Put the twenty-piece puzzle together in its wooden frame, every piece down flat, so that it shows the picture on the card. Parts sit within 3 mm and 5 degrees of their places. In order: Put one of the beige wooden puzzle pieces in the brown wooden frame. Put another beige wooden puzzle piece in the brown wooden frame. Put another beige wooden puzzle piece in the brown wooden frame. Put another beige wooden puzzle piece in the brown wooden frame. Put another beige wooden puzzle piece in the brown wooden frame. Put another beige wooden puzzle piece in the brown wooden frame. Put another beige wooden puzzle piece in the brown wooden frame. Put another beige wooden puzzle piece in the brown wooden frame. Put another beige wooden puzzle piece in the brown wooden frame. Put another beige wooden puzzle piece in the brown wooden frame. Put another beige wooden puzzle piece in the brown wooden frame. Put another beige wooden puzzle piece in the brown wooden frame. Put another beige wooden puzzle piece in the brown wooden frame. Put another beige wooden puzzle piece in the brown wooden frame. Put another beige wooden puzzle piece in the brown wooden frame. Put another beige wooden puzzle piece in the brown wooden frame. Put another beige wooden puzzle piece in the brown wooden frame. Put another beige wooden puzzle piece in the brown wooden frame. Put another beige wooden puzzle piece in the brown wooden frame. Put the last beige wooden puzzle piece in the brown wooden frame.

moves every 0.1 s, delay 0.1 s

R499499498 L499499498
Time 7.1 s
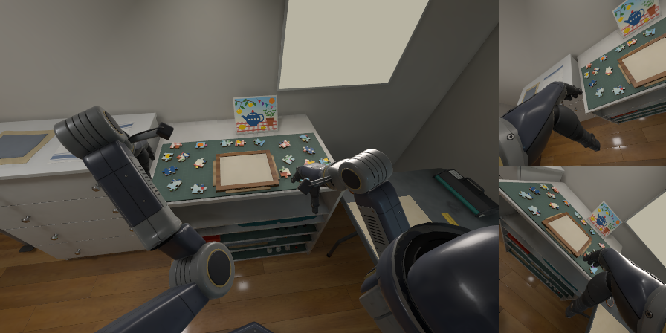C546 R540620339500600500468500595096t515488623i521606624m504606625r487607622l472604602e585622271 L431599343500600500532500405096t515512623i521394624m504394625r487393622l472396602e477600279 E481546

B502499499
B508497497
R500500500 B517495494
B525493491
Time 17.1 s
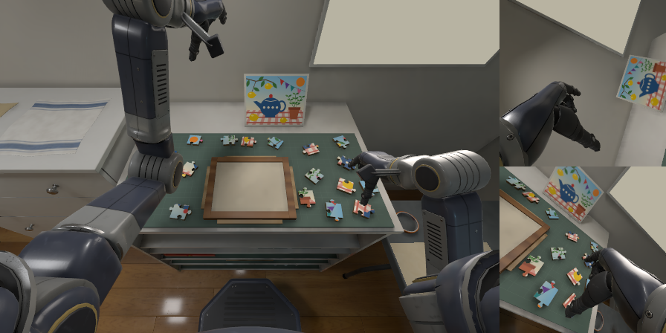C554 R573617321500600500501500600072t515488623i516605624m506544574r490540566l479539560e594619243 L475551381483580558440539430072t515512623i515395624m506456575r491460566l478461560e448589311 E500554

L483522505494512508500e445491495
L479529502492511507500e445491490
L474533499490509504500e447491485
L469536496488507502500e450491481
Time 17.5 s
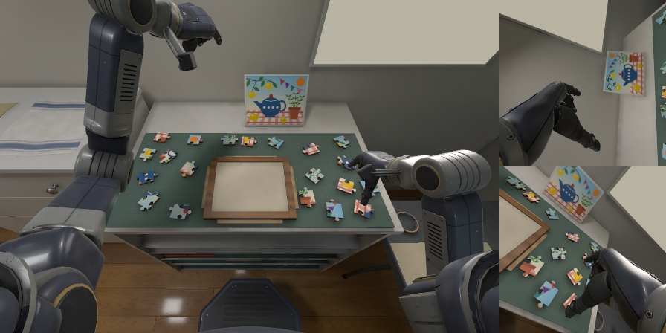C554 R573617321500600500501500600072t515488623i516605624m506544574r490540566l479539560e595619243 L467563383482583553423522440072t515512623i515395624m506456575r491460566l478461560e424585310 E500554

L466538493486505500500e453490478
L463538490485502498500e457490476
L462537488486500497500e462492474
L463534486486499495500e466491473
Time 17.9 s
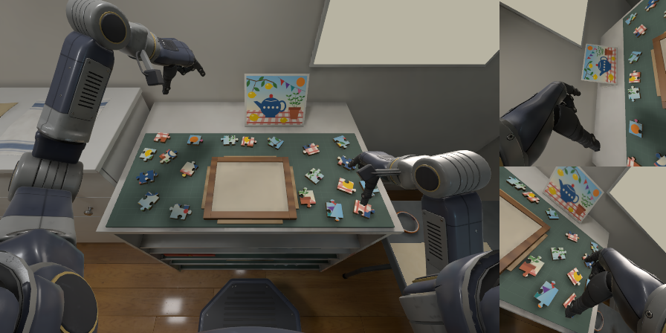C554 R573617321500600500501500600072t515488623i516605624m506544574r490540566l479539560e595619243 L451580379485592535420509441072t515512623i515395624m506456575r491460566l478461560e403581300 E500554

L464531484487498494500e470490473
L466528483488497494500e475493474
L469524483489496494500e479493476
L472520484490495494500e482492478
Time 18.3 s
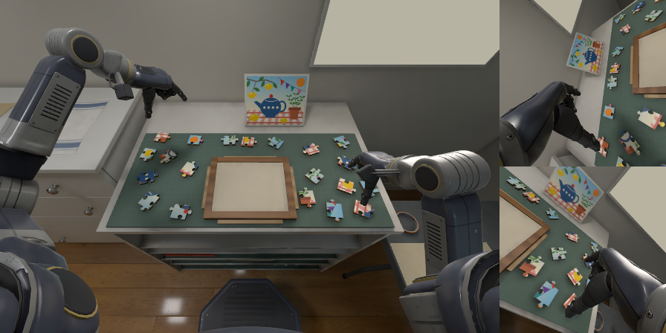C554 R573617321500600500501500600072t515488623i516605624m506544574r490540566l479539560e595619243 L436595372492598516422504437072t515512623i515395624m506456575r491460566l478461560e389577288 E500554

L476517485492495494500e486494481
L480514487494496495500e489496483
L484510489495497496500e492496487
L489506492497497497500e495497492
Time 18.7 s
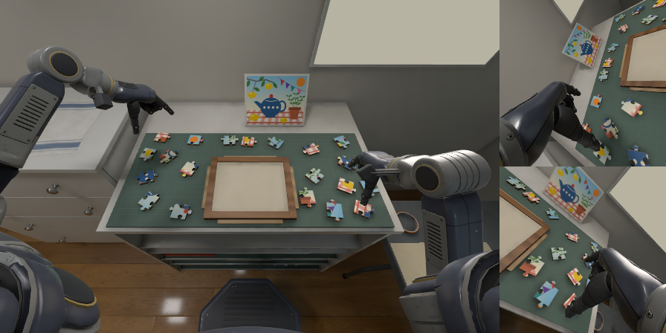C554 R573617321500600500501500600072t515488623i516605624m506544574r490540566l479539560e595619243 L426602366499600505427503431072t515512623i515395624m506456575r491460566l478461560e382575279 E500554

L494503495498498498500e497499495
L498501497
hold
hold
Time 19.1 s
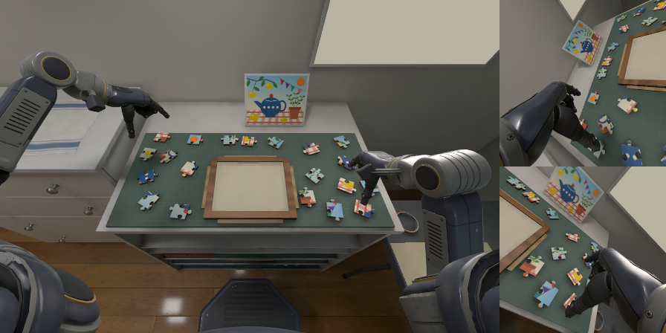C554 R573617321500600500501500600072t515488623i516605624m506544574r490540566l479539560e595619243 L423603364502600502429503430072t515512623i515395624m506456575r491460566l478461560e380574276 E500554

hold
hold
L501499498
hold
L500499498
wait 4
Re504496499
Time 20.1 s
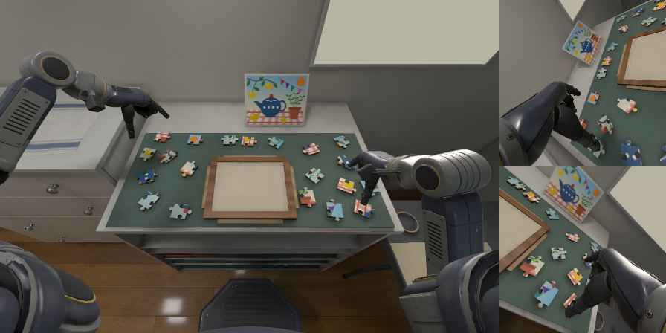C554 R573617321500600500501500600072t515488623i516605624m506544574r490540566l479539560e595619243 L424603364502600502429503430072t515512623i515395624m506456575r491460566l478461560e380574276 E500554

Re515487494
Re524479491
Re527475491
Re527472491
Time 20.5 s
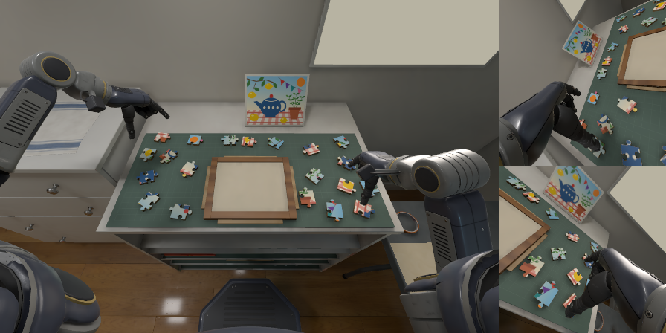C554 R573617321500600500501500600072t515488623i516605624m506544574r490540566l479539560e601614240 L424604364502600502429503430072t515512623i515395624m506456575r491460566l478461560e380574276 E500554

Re526470492
Re525468493
Re523465494
Re521463495
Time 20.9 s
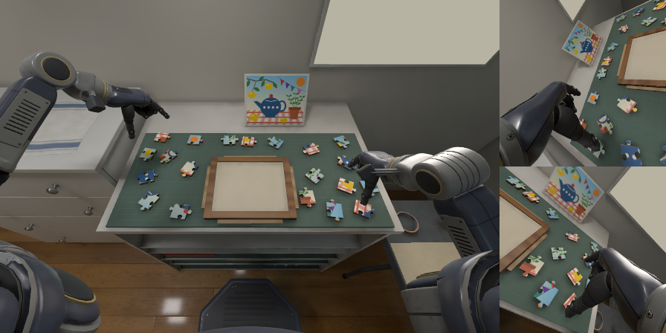C554 R573617321500600500501500600072t515488623i515606624m506544574r490540566l479539560e613600237 L423603364502600502429503430072t515512623i515395624m506456575r491460566l478461560e380574276 E500554

Re519462496
Re517461497
Re512465500
hold
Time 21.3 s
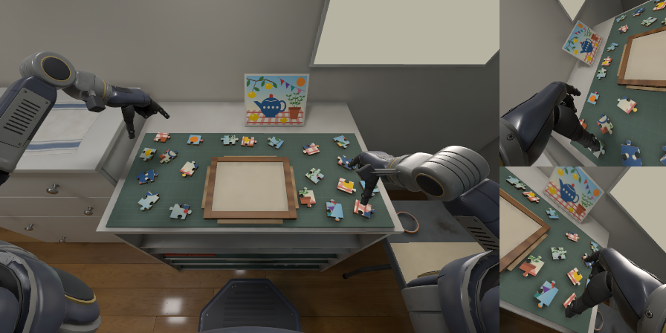C554 R573617321500600500501500600072t515488623i515606624m506544574r490540566l479539560e621583235 L423603364502600502429503430072t515512623i515395624m506456575r491460566l478461560e380574276 E500554

hold
hold
hold
hold
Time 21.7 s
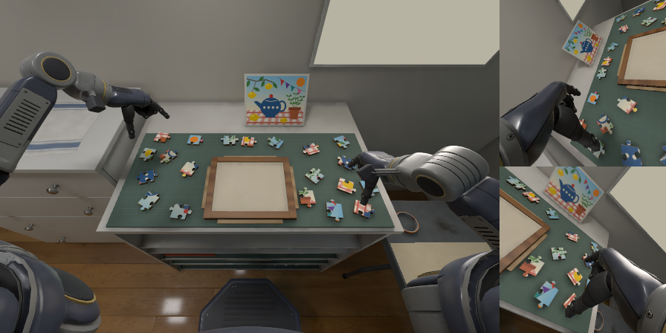C554 R573617321500600500501500600072t515488623i515606624m506544574r490540566l479539560e623579234 L424604364502600502429503430072t515512623i515395624m506456575r491460566l478461560e380574276 E500554

hold
R501498502500498500500t500503501i500497501
R501497507500495500500t500511501i500489501
R502494516500490500500t500511501i500489501e504491513
R504490527501485500500t500512500i500487500e504487521
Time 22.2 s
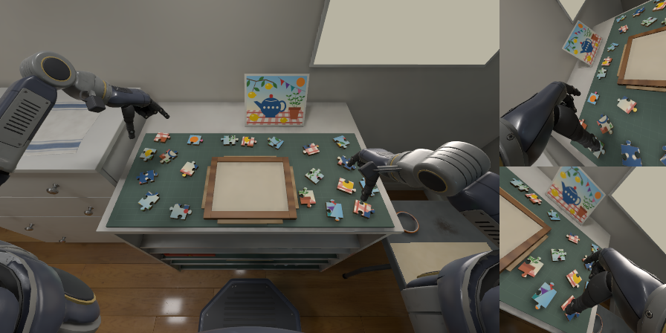C554 R573616324500600500495500600061t515495625i516597625m506544574r490540566l479539560e623579236 L424604364502600502429503430072t515512623i515395624m506456575r491460566l478461560e380574276 E500554

R505487539501479500500t500511500i500487500
R506484547501474500500t500513500i500487500
R506483548501473501500t500505500i500496500l500500499
R505483545502474501500t500506500i500496500m500500498r500501498l500500498
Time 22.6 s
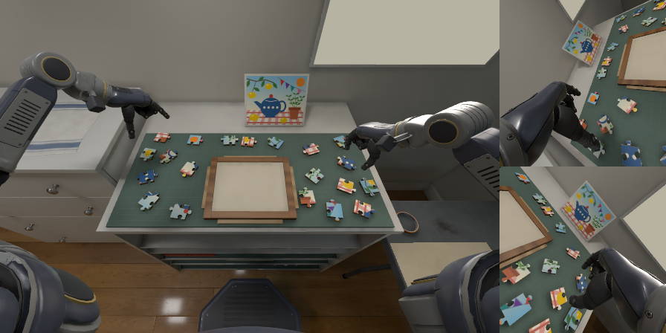C554 R576610342500600500461500592039t515509624i516582625m506544574r490540566l479539560e624573249 L423604364502600502429503430072t515512623i515395624m506456575r491460566l478461560e380574276 E500554

R504486537502478501500t500504500m501500500r500501500l500500499
R504489528502483500500m500500501l500500501e492495531
R503492520502488500500t500501500i500497500m500500501r500500501l500500501
R502494513501492500500t500503500i500495500m500500498r500500498l500500499
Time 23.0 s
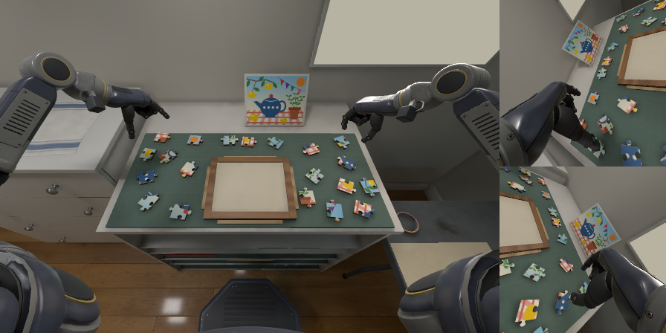C554 R578605358498600501435498576034t515513624i516580625m506544574r490541566l478539559e621571266 L424604364502600502429503430072t515512623i515395624m506456575r491460566l478461560e380574275 E500554

R501497508500495500500t500501500i500498500m500500499r500499500l501500500
R501498504500497500500i500502500m500500501
Rr500500501
R500499499m500500501
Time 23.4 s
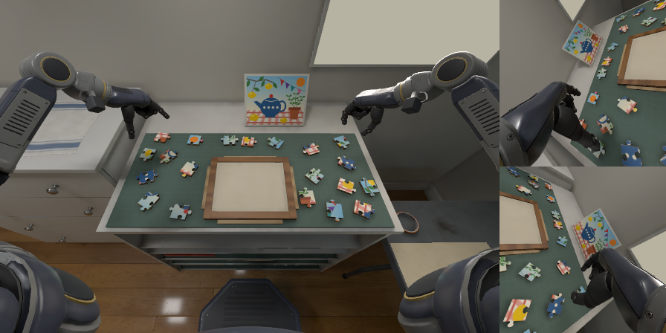C554 R578604362498600501430497571032t515515624i516578625m506544574r490540566l479539559e619571272 L423604364502600502429503430072t515512623i515395624m506456575r491460566l478461560e380574275 E500554

R500499499
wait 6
R500499498
hold
R500499498
hold
hold
hold
hold
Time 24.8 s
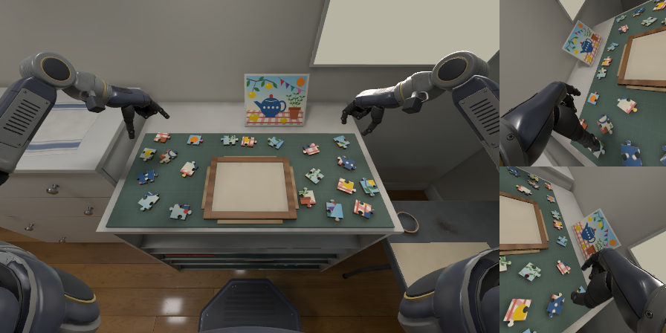C554 R578603361498600501430498571032t515514624i516579625m506544574r490540566l479539560e619570272 L423604364502600502429503430072t515512623i515395624m506456575r491460566l478461560e380574275 E500554

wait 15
R499500499 Lt500499500i500502501
R497501500500502500500 L499500499500497500500t500491502i500515502
R493503502500505500500 L498502500500494500500t500488501i500517501
R486508505501510500500 L496506500500487500500t500485501
R478513508501516499500e498499505 L493509501500479500500t500489500i500510500
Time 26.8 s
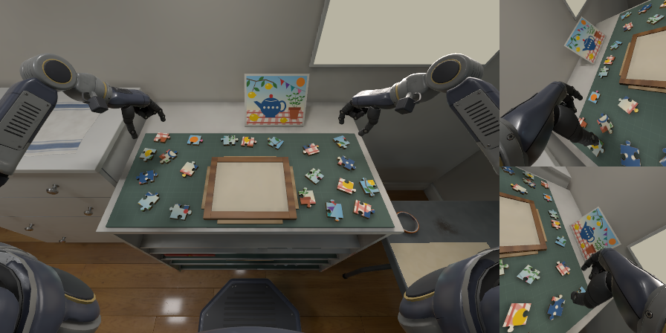C554 R577604362498600501432498574032t515514624i516579625m506544574r490540566l479539560e619571272 L423604364502600502432502427058t515505625i515408626m506456575r491460566l478461560e380574275 E500554

R469518512500523499500e495494513 L490513502500471500500t500489500i500506500
R461521516500528500500e490495522 L488516503501464500500t500489500i500506500
R457524517500531500500e480507533 L487517504501461500500t500496500i500505500
R456525518500532500500e472513539 L487518504500460500500t500497500i500503500
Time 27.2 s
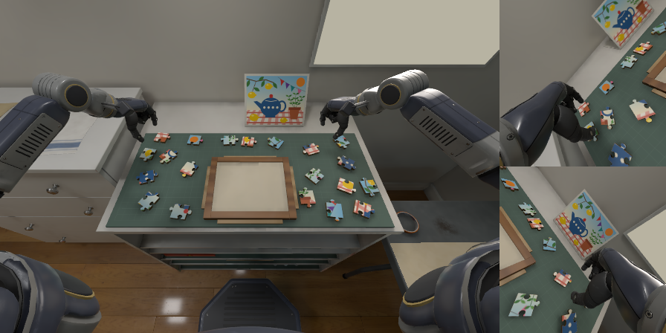C554 R561614369499600501466499594032t515514624i516579625m506544574r490540566l479539560e617569278 L418611366501600503476503403036t515488625i515418625m506456575r491460566l478461560e378575270 E500554

R455525519501532500500e464513543 L488518504500459500500t500501500
R457524519502532499500e455512545 L488518504500459500500t500497500i500504500m500500497r499500498l501500498
R459524517501531499500e450511542 L487518504500459500500t500501500i500501500m500500499r499500500l500500499
R463524515501528500500e448510536 L487517504500459501500t500496500i500504500m500500499r500500499l500500499
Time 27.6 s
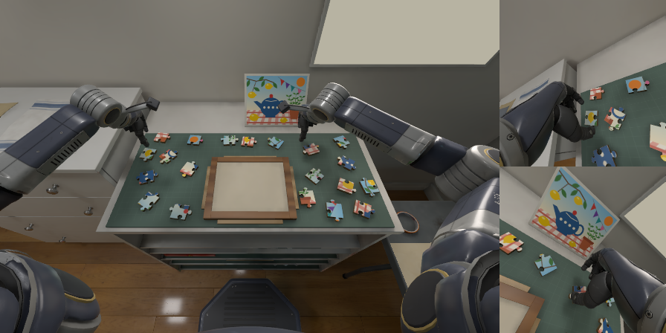C554 R544624377500600502508498600032t515514624i516580625m506544574r490540566l479539560e601575296 L413618367500600502530502405034t515488625i515421625m506456574r490460566l479461560e380576273 E500554

R470523512501524500500 L487518504500459501500t500499500i500498500m500500501r500500501l500500501
R476520509500519499500 L488518503500459501500
R483516506500513499500 L489518503499461500500
R489513504501509500500 L490518502499464500500
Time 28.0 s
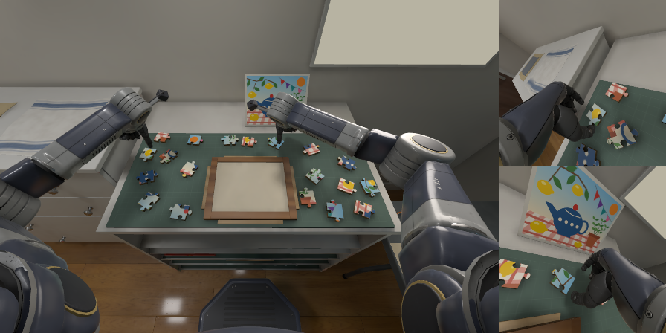C554 R530634383501600502543498590032t515514624i516580625m506544574r490540566l479539560e581579308 L407626370498600502580503441032t515486625i515422625m506456574r490460566l478461560e388580285 E500554

R494509502501506500500 L492517501499470501500e523505523
R497505500500503500500 L494516501500477501500e519501519
R499503499 L495512501500484500500e515503513
R500502499 L497510500500489500500e513504510
